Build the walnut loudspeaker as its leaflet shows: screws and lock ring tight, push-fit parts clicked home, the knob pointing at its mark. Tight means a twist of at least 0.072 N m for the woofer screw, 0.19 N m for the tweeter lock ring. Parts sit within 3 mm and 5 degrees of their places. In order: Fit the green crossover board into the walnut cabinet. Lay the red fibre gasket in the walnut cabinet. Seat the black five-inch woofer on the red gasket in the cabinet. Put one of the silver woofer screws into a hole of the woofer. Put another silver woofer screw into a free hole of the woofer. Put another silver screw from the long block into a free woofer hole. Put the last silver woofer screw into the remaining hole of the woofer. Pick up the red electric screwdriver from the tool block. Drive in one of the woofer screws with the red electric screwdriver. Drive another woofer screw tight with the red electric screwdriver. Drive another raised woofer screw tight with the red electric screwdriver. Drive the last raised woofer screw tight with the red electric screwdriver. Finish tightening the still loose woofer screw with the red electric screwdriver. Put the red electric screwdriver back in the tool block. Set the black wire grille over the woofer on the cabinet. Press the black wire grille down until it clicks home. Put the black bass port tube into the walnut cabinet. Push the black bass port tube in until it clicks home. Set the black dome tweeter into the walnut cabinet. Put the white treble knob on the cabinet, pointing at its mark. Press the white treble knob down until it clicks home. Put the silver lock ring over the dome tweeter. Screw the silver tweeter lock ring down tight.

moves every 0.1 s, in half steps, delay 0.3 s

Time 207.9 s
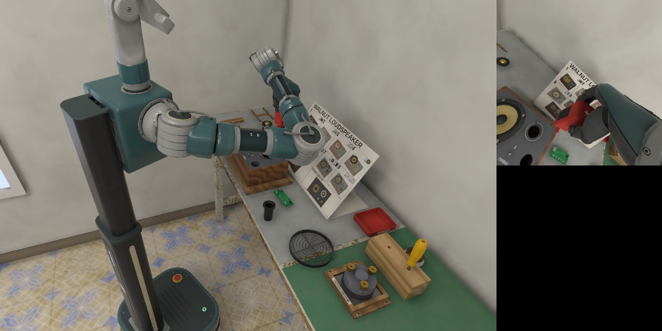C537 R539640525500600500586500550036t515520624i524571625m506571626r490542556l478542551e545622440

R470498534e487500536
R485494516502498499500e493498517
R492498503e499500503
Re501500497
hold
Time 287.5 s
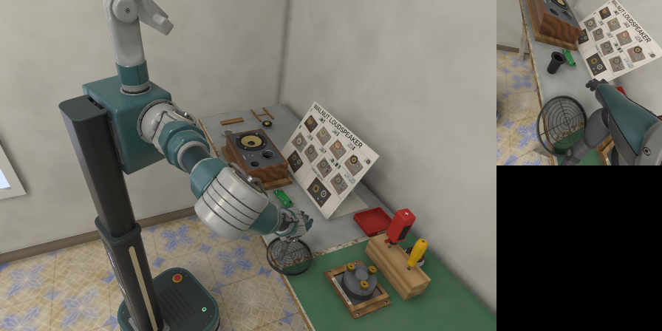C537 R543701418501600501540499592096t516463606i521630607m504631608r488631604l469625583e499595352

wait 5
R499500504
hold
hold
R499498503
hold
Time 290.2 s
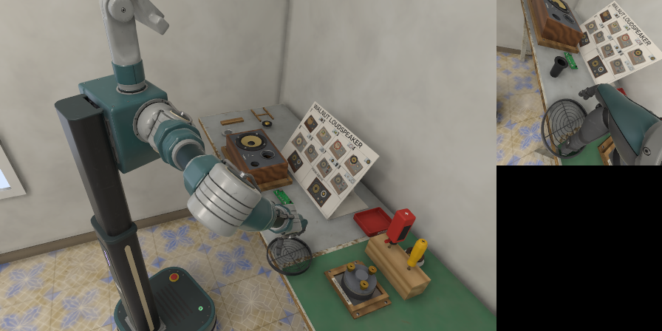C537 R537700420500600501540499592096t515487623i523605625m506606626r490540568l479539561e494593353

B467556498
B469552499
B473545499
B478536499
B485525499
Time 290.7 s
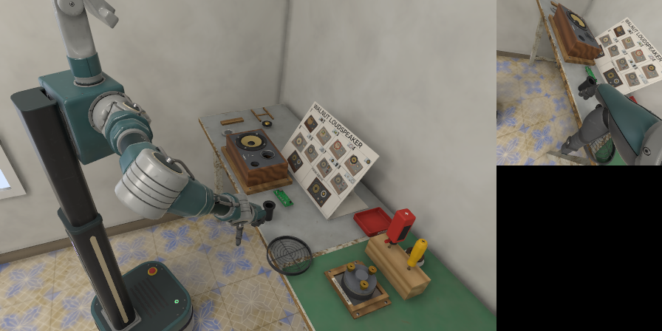C537 R505700428501600501541499591096t515487623i523605625m506606626r490540566l479539560e464593361

B493512500
hold
hold
hold
hold
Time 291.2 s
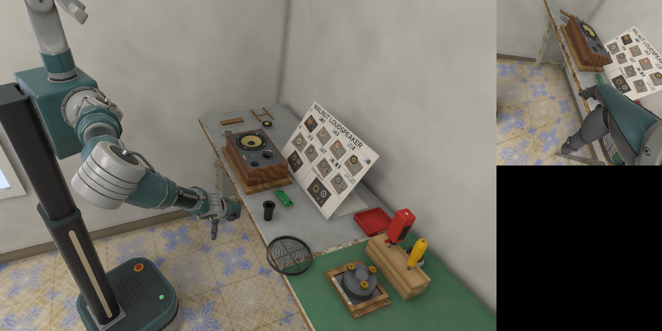C537 R489700432501600501541498591096t515487623i523605625m506606626r490540566l479539560e445594365

hold
hold
hold
hold
hold
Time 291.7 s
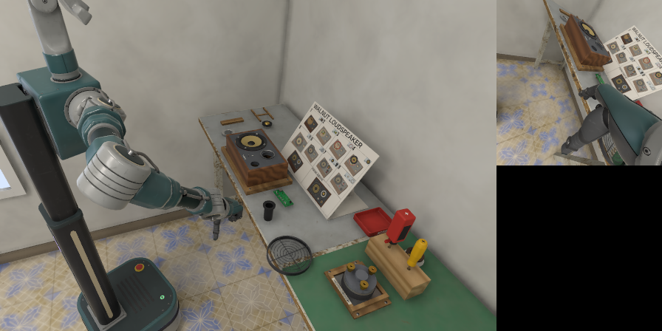C537 R490700432501600501541499591096t515487623i523605625m506606626r490540566l479539560e446593365

R502500499491486499500t500502501i500498501m500499500
R507502495484474497500t500507502i500492501m500493500
R513504493479466495500t500511501i500488501m500488500
R513504495477466495500t499512501i500488500m500489500
R511504494477466495500t499511500i500490500m500489500
R511504494478468497500t500510500i500490500m500488500
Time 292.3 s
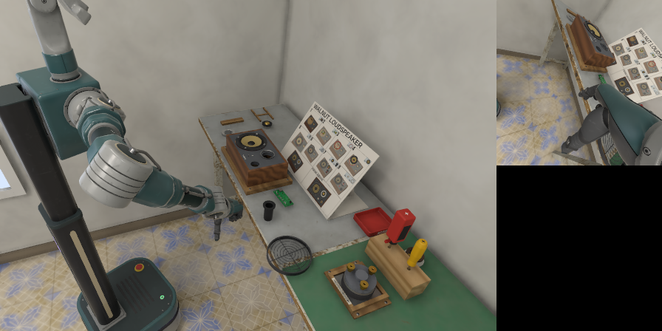C537 R491700431502600496533503594096t516490624i523602625m506604626r490540566l479539560e447593366

R510504492480466497500t500511500i500489500m500488500
R510504492480466497500t500511500i500490500m500488500
R510506492479466495500t500510500i500489500m500488500
R508506493477468495500t500509500i500495500m500495500
R508504493477466495500t500507500i500495500m500494500
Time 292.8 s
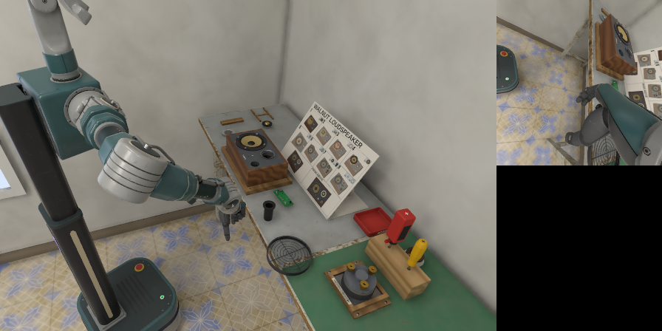C537 R495701428509597479504521598062t515507625i523584626m506585626r490540566l479539560e453594370

R507504491478466497500t500502499i500497499m500497499r500500499l500500499
R509504490480466497500i500498500m500497500l501500500
R509506490480466497500t500501500i500498500m500499500
R509506490479466495500t500506500i500497500m500498500r500500499l500500499
R507506491477466495500t500500501i500499500m500499500r500500501l499500500
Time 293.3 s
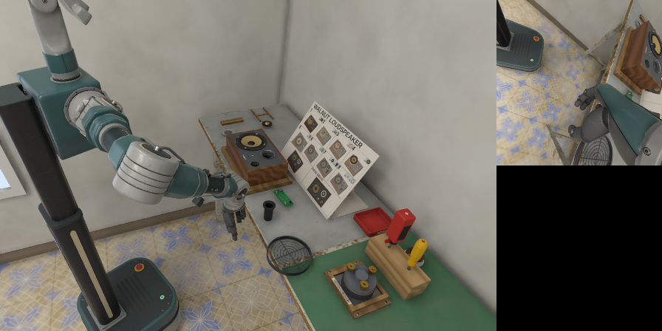C537 R498703425521591465477539589038t515520625i523573626m506573625r490540566l479539560e458597372

R507504491477468495500t500501500i500501500m500501500l500500501
R507504491479468495500m500501500r500500501l500500501
R507504489482466492500l501500500
R506506487485466488500
R505506485488466485500
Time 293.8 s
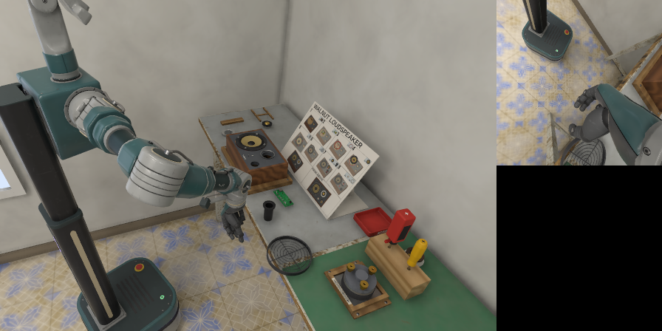C537 R502704422535583457455556570035t515521625i523571625m506572625r490540566l478539559e462601375

R505506485493466481500
R505506485495466479500
R507506485496466478500
R507506485496468478500
R507506485496468478500
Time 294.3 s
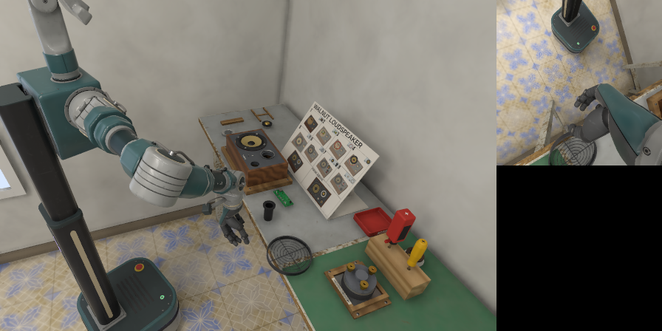C537 R505705419556573461444569547036t515522624i523572626m506572625r490540567l479539560e463601375

R505506485495466479500
R507506485495466479500
R507506485495466479500
R509506484497466480500
R509506484496466478500
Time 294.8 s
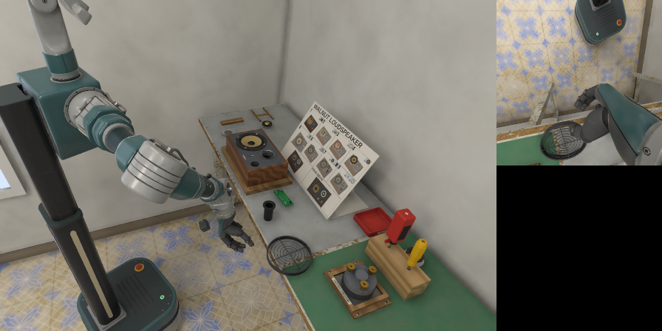C537 R508707415578558478448580528036t515522624i523572626m506572625r490540567l479539560e461598374

R511506483495466479500e488506489
R511506483495466479500
R511506483495466479500
R510506481495466479500
R512506485496466478500
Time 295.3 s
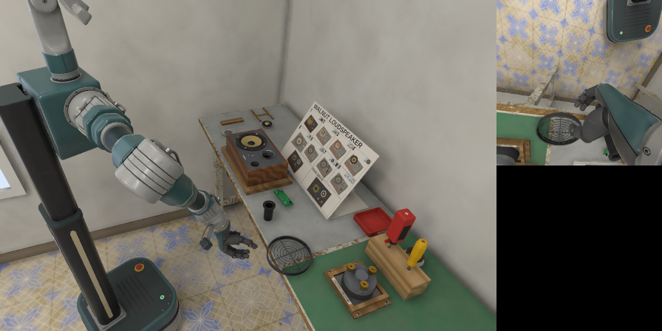C537 R511708412591542501458590510036t515522624i523572626m506572625r490540567l479539560e459597373

R514506485496466478500
R512506485495468480500
R506502492495478487500
R502500499
hold
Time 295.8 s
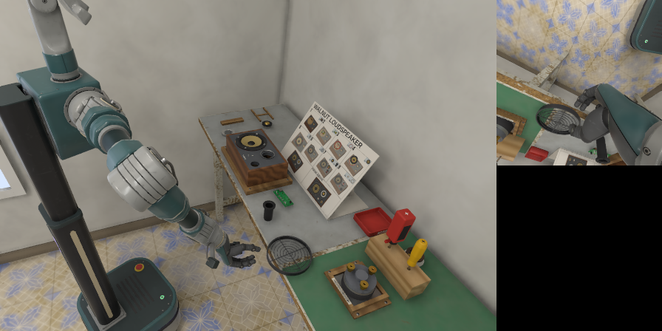C537 R515709409593525527475597497036t515522624i523572626m506572625r490540567l479539560e456600370

R499498503
hold
hold
hold
hold
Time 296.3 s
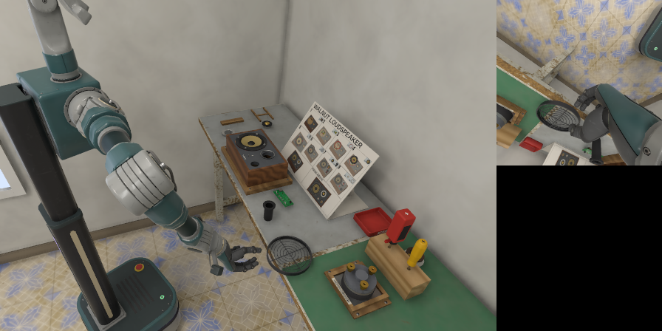C537 R516709408591521535481598492036t515522624i523572626m506572625r490540567l479539560e455601369

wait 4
R500498500
hold
hold
hold
R504516505
R511532507
R518544508
R520542508
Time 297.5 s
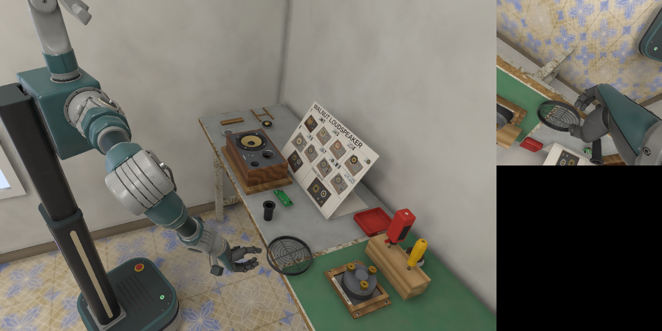C537 R516709407591521535481598492036t515522624i523572626m506572625r490540567l479539560e455601369

R519532510
R519518510
R520508510500500500500
R523502511
R523498511
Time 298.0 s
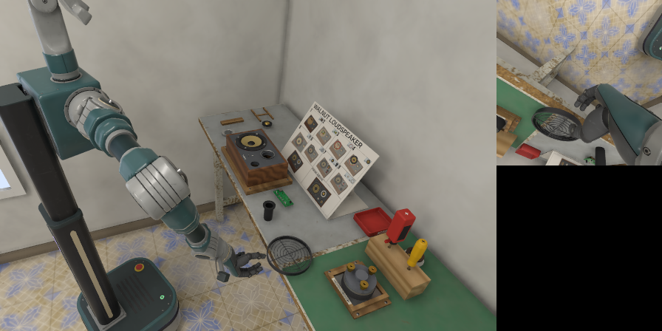C537 R520719409591521535481598492036t515522624i523572626m506572625r490540567l479539560e462608374

R521498512
R513498508
hold
hold
hold
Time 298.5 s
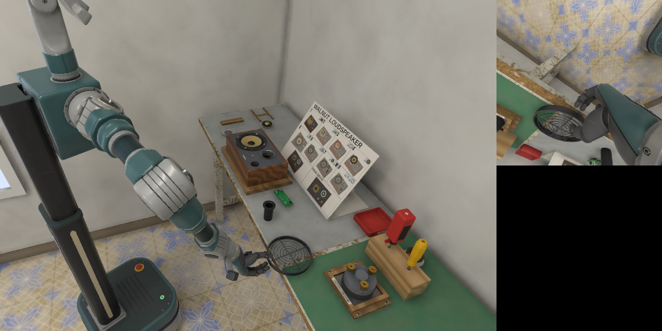C537 R526720411591521535481598493036t515522624i523572626m506572625r490540567l479539560e465611376

hold
Rt500503500i500497500m500497500
Rt500505500i500495500m500495500
Ri500495500m500495500
Rt500504500i500494500m500495500
Rt500504500i500494500m500495500
Rt500504500i500494500m500495500
